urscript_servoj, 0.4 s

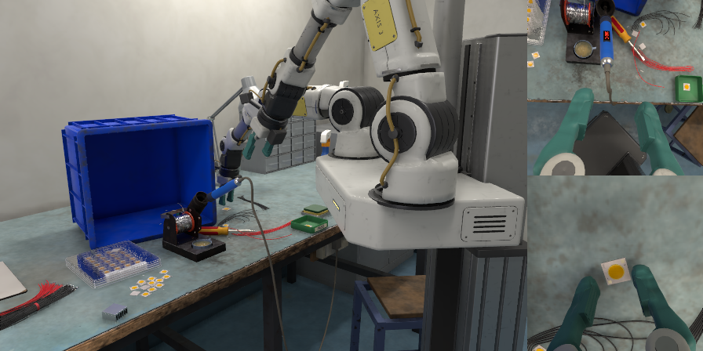R joints 50 80 -13 47 23 46 -33, 395 -643 36, 14 -8 -99, -54 -84 0, 31. L joints -47 9 12 126 -22 10 23, 291 -191 283, 33 -48 -81, -83 -56 0, 40. Torso joints 686. Camera 313 835 465, -3 -97 -23, -100 4 -2
servoj([0.8660, 1.4048, -0.2287, 0.8265, 0.3939, 0.7963, -0.5825]) # right
rq_move(144) # right
servoj([-0.8198, 0.1555, 0.2148, 2.2068, -0.3871, 0.1662, 0.4048]) # left
rq_move(113) # left
set_torso([0.686])

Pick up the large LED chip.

servoj([0.8749, 1.4621, -0.2242, 0.7677, 0.3902, 0.7997, -0.5887]) # right
